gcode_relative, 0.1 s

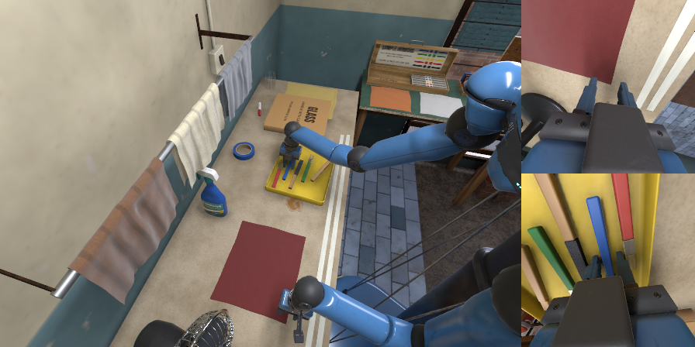R 562 -483 856, 0 -1 -100, 100 -10 0, 30. L 437 187 897, 17 0 -98, -98 3 -17, 40. Base. Camera 449 448 1845, 18 -64 -75, -97 -26 -1

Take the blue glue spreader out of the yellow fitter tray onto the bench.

T1 G91 G1 X0.1 Y0.0 Z2.0 A0.0 B0.0 C0.0 S0.3
